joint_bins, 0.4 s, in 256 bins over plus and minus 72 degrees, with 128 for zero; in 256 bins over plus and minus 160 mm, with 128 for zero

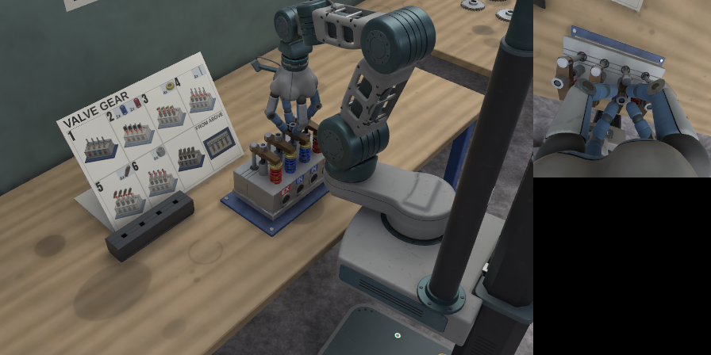R joints -7 26 -25 138 0 67 107, 414 -46 191, 0 0 -100, -59 -81 0, 27, tips 0 -23 157, 22 0 157, 0 23 157, -22 0 157. Torso joints 586. Base. Camera -172 883 996, 43 -61 -67, -82 -58 -1

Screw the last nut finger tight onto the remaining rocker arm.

141 104 125 130 129 129 50 41 128 129 128 128 128 128 128 128 128 128 128 128 128 128 128 128
